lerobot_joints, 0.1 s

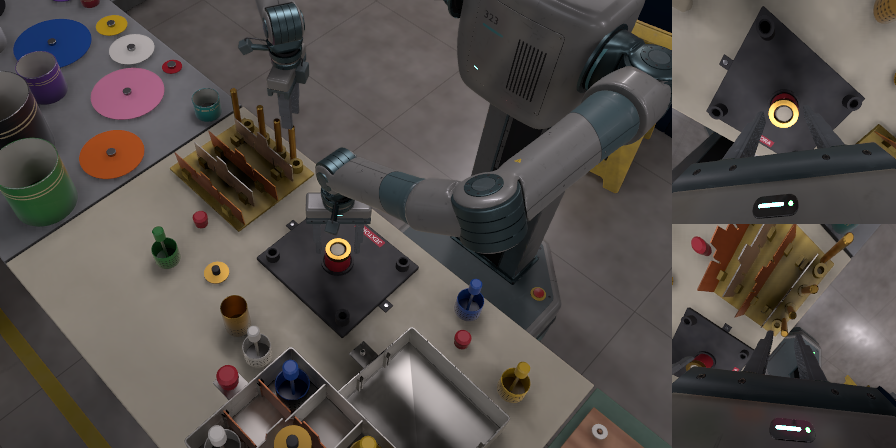R joints 95 76 -103 139 -96 83 -57, 391 -365 972, 0 0 -100, -87 -50 0, 39. L joints 94 2 -117 96 -89 63 -42, 518 -81 874, -1 -1 -100, 71 -70 0, 72. Torso joints 757. Base. Camera 1089 481 2111, -40 -40 -82, -71 70 1
{"right_j1.pos": 94.7, "right_j2.pos": 75.7, "right_j3.pos": -103.4, "right_j4.pos": 138.6, "right_j5.pos": -95.9, "right_j6.pos": 83.2, "right_j7.pos": -56.8, "right_grip.pos": 31, "left_j1.pos": 94.0, "left_j2.pos": 1.9, "left_j3.pos": -116.9, "left_j4.pos": 96.2, "left_j5.pos": -88.6, "left_j6.pos": 62.5, "left_j7.pos": -41.7, "left_grip.pos": 56, "t1.pos": 757.1, "forward.pos": 0.0, "left.pos": 0.0, "turn_left.pos": 0.0}

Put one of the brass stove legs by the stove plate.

{"right_j1.pos": 94.7, "right_j2.pos": 75.6, "right_j3.pos": -103.4, "right_j4.pos": 138.7, "right_j5.pos": -95.9, "right_j6.pos": 83.2, "right_j7.pos": -56.6, "right_grip.pos": 31, "left_j1.pos": 97.3, "left_j2.pos": 6.3, "left_j3.pos": -115.8, "left_j4.pos": 100.9, "left_j5.pos": -86.9, "left_j6.pos": 63.7, "left_j7.pos": -38.5, "left_grip.pos": 56, "t1.pos": 757.1, "forward.pos": 0.0, "left.pos": 0.0, "turn_left.pos": 0.0}
